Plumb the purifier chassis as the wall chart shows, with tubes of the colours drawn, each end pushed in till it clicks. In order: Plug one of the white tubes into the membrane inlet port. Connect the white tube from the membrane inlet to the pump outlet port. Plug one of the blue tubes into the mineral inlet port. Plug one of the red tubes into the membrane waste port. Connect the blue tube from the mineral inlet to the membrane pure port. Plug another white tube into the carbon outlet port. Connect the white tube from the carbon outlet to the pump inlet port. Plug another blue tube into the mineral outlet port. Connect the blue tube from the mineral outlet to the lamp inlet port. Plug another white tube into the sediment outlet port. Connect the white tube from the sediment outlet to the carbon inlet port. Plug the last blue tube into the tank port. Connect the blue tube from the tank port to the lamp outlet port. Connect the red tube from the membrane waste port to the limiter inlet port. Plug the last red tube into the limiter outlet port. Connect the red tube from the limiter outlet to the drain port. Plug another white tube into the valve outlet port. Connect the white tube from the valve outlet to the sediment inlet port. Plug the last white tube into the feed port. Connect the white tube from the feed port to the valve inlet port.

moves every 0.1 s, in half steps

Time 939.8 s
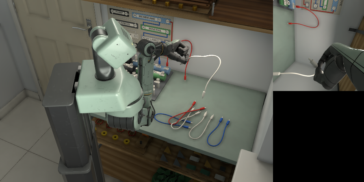C540 R557718565585547477527500596000t523547629i525564630m508554576r487552568e494766516

hold
hold
hold
hold
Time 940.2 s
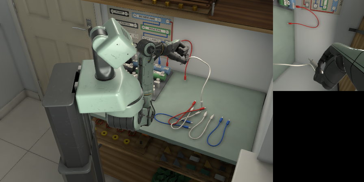C540 R557719565585547477527500596000t523547629i525564630m508554576r487552568e494766516

hold
hold
hold
hold
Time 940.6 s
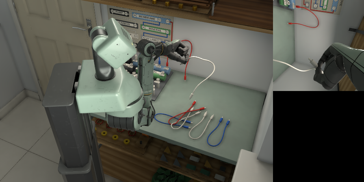C540 R557719565585547477527500596000t523547629i525564630m508554576r487552568e494766516

hold
hold
hold
hold
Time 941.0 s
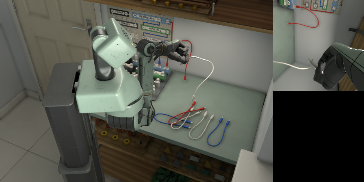C540 R557719565585547477527500596000t523547629i525564630m508554576r487552568e494766516

hold
hold
hold
hold
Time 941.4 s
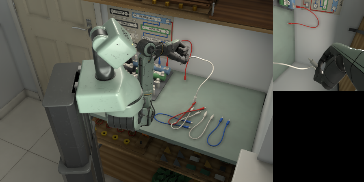C540 R557719565585547477527500596000t523547629i525564630m508554576r487552568e494766516

hold
hold
hold
hold
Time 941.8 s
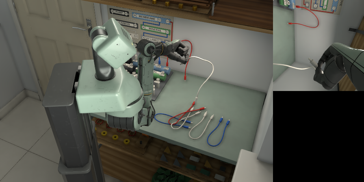C540 R557719565585547477527500596000t523547629i525564630m508554576r487552568e494766516

hold
hold
hold
hold
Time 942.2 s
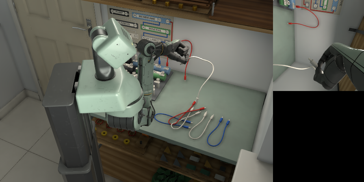C540 R557719565585547477527500596000t523547629i525564630m508554576r487552568e494766516

hold
hold
hold
hold
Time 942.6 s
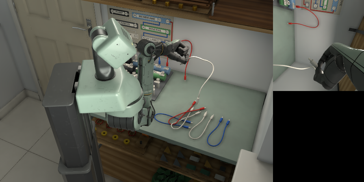C540 R557719565585547477527500596000t523547629i525564630m508554576r487552568e494766516

hold
hold
hold
hold
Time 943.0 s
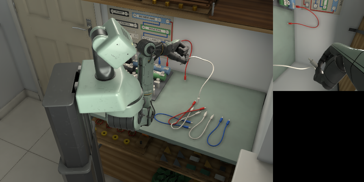C540 R557719565585547477527500596000t523547629i525564630m508554576r487552568e494766516

hold
hold
hold
hold
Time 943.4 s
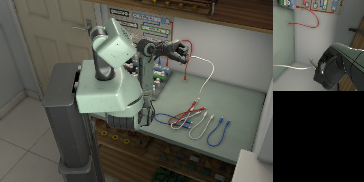C540 R557719565585547477527500596000t523547629i525564630m508554576r487552568e494766516

hold
hold
B499500499
B495500498
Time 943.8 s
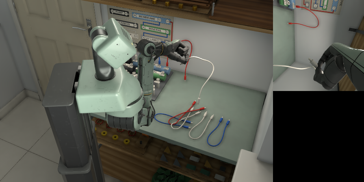C540 R557719565585547477527500596000t523547629i525563629m508554576r487552568e494766516

B490500496
B484500493
B478500490
B473500487
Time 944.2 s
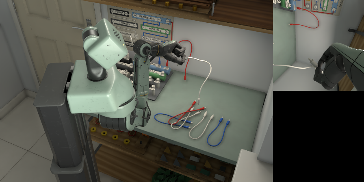C540 R551719563584548475529500596000t523547629i525563629m508554576r487552568e489766516

Rt503523484i504480487 B468501485
Rt503520488i504483490m500500499r500500499 B462501483
Rt502516491i503487493m500501498r499501498 B457501483
Rt501512493i502490495 B454501482
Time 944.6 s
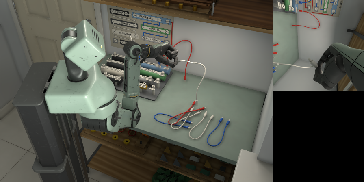C540 R540719558583548471534500594000t523546630i525564630m508555574r486553566e476766514

Rm499500500 B450501480
Rt501513492m500499501r500499500 B446501478
Rr500499501 B443501477
Rm500500501 B441501475
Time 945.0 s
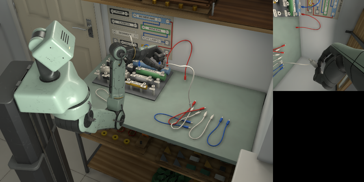C540 R523719553581548465540500592000t523546630i527564630m508554575r486552567e457766514

B439502474
R500500500 B437502474
B435502475
B435502475
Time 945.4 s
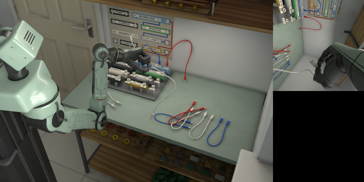C540 R504719548578547458548500588000t523546630i527564630m508554575r486552567e435766514

B435502474
B435502475
B436501475
B438501475
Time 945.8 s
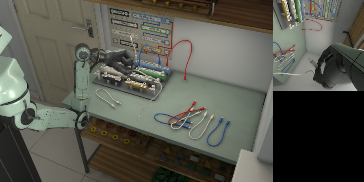C540 R483719545574547453554499584000t523546630i527564630m508554575r486552567e411766517

B440502474
B443502475
B445501479
B449501481
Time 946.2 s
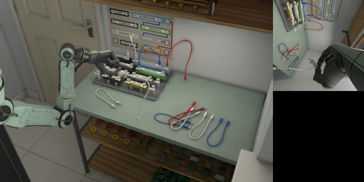C540 R465719543570547447560499580000t523546630i527564630m508554575r486552567e391766521

B452501480
B457501482
B461501485
B466501487
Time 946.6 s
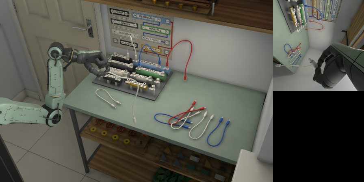C540 R452718543567547443565499576000t523546630i527564630m508554575r486552567e376766525

B471500489
B477500492
R502500501 B482500492
B488500494
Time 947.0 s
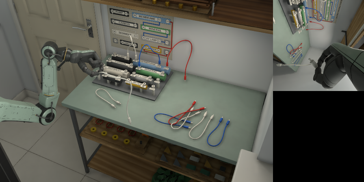C540 R444718544566547442566499575000t523546630i527564630m508554575r486552567e367766528

B494500496
B499500499
B502500503
B503500509
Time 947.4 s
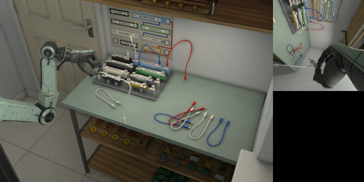C540 R444719545566547442566500575000t523546630i527564630m508554575r486552567e366766528

B505500514
B507500519
B508500523
R500500500 B509501528
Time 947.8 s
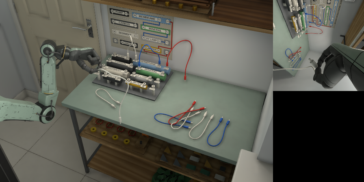C540 R443719552570547446561500579000t523546630i527564630m508554575r486552567e366766530

B511501533
B513501536
B514501540
B515501544
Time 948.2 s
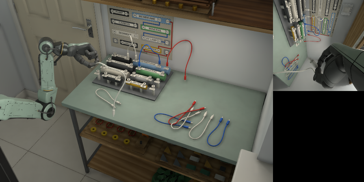C540 R438718566576547455551499586000t523546630i527564630m508554575r486552567e365766535

R500500500 B516501548
B517501551
B519501554
R500500500 B520501557
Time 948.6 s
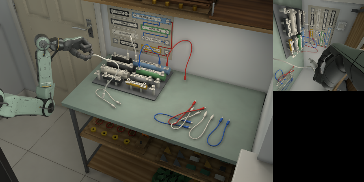C540 R430718584582547468537499593000t523546630i527564630m508554575r486552567e363766542

B520501560
B521502562
R497500501 B522502565
B522502565
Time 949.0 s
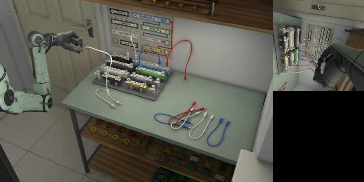C540 R416719604587547485518500598000t523546630i527564630m508554575r486552567e359766549

B523502566
B523502567
B523502568
B523502569
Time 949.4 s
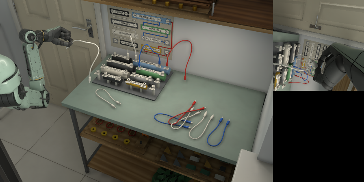C540 R398719622588547503497500600000t523546630i527564630m508554575r486552567e354766556

B524502569
B523502568
B523502568
B523502568
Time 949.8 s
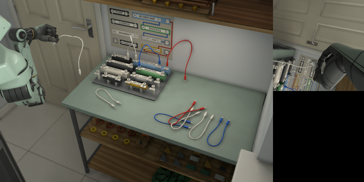C540 R376719636585547522475500597000t523546630i526564630m508554575r486552567e347766562

B522502566
B522502564
B521502563
B520502560
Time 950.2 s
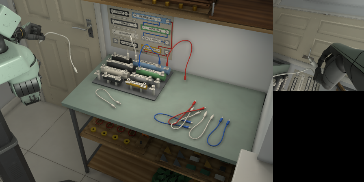C540 R353719644579547538457500590000t523546630i526564630m508554575r486552567e339766566

B519502558
B519502554
B518502552
B516502548
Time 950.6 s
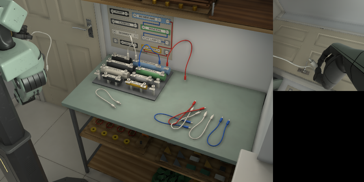C540 R332719647572547551442500581000t523546630i526564630m508554575r486552567e332766568

B515502544
R501498498 B514501540
B512501536
B510501533
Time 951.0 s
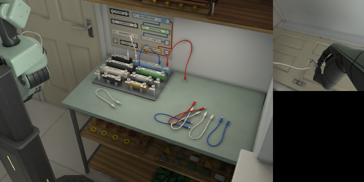C540 R318719647565547560432500574000t523546630i526564630m508554575r486552567e327766569

B509501530
R500500500 B508501525
B507501521
R502500501 B505501516
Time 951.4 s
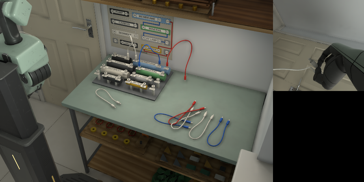C540 R309719647560547564427500569000t523546630i526564630m508554575r486552567e323766569

B503501511
R503498499 B502501507
hold
hold
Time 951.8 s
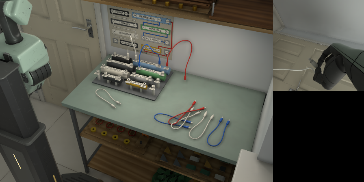C540 R308718647560547565426500568000t523546630i526564630m508554575r486552567e323766569

R500500500
hold
hold
hold
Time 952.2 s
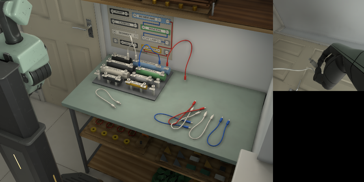C540 R308718647559547565426500568000t523546630i526564630m508554575r486552567e323766569

hold
B500500500
hold
hold
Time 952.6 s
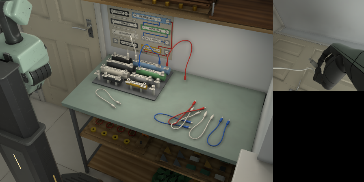C540 R308719647559547565426500568000t523546630i526564630m508554575r486552567e323766569

hold
hold
hold
hold
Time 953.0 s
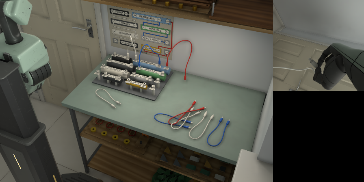C540 R308719647559547565426500568000t523546630i526564630m508554575r486552567e323766569

hold
hold
hold
hold
hold
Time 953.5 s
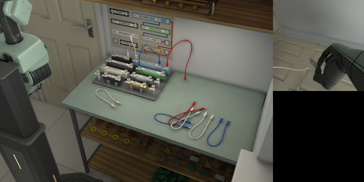C540 R308719647559547565426500568000t523546630i526564630m508554575r486552567e323766569

hold
hold
R518500502
R537498504500502500500
R556498504500504500500
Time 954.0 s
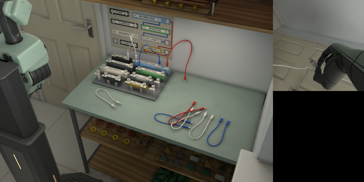C540 R311718647560547565427499568000t524546630i526564630m508554575r486552567e324767570

R568500504500506500500
R581500505501510498500
R592498504501514498500
R599500502499520496500
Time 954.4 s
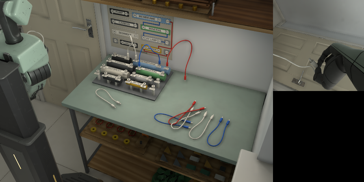C540 R329718648564547561431500573000t523546630i526564630m508554575r486552567e332769573

R602502499499524496500t501515491i501487493
R602502497501528496500t502518489i502485491
R601502495501530496500t502520487i503483489
R600502492500532494500t503522485i504481487
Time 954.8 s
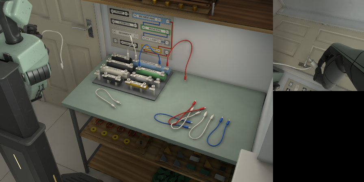C540 R352719647576545547447501585000t523546630i525563630m508554575r486552567e339771577

R601502490500534494500t503524484i504480486
R601502488500534494500t504525483i505479485
R602504486500536494500
R601506484500538494500
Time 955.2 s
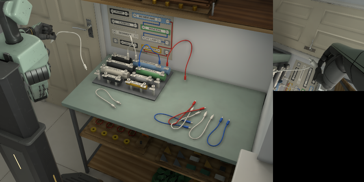C540 R375719643587542526470503595000t523547630i525563630m508554575r486552567e347773579

R599506481500536494500
R599506481502536494500
R600506479503536492500
R601506478501536492500
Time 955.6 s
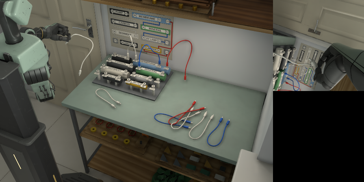C540 R398721638593538502497503600000t523547630i525563630m508554575r486552567e356775580

R601506476500536494500
R600508473500534494500
R601510471500532494500
R599510471501530496500
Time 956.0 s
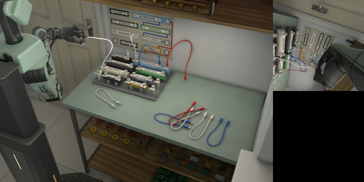C540 R420722631591534478523502597000t523547630i525563630m508554575r486552567e367776580

R598508468501526496500
R597510464502524494500
R595512463499520496500
R591512464499516496500
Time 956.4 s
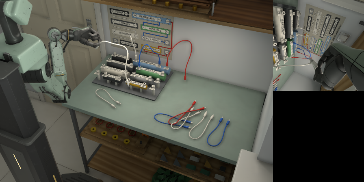C540 R441725622586532461540501591000t523547630i525563630m508554575r486552567e379778578

R582510465501512496500
R568510468501506498500
R553508474
R539506478
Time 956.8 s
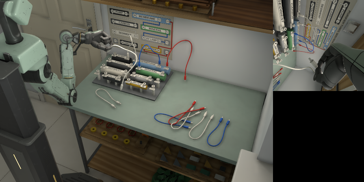C540 R457727615584531456546500589000t523547630i525563630m508554575r486552567e387780574

R529504484t503522485i504482488
R515502493t502518489i503486492m500501498r500501498
Rt501514491i502489494
R500500500t501513492i502490495m500500499r501500500
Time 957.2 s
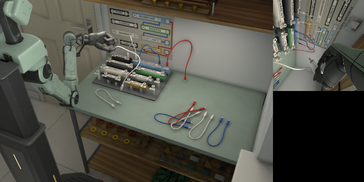C540 R461727613585531457546500589000t523546630i526563630m508555574r486552566e389781572

Rm500499501
Rr500500501
Rm500500501
Rt501514492m500500501
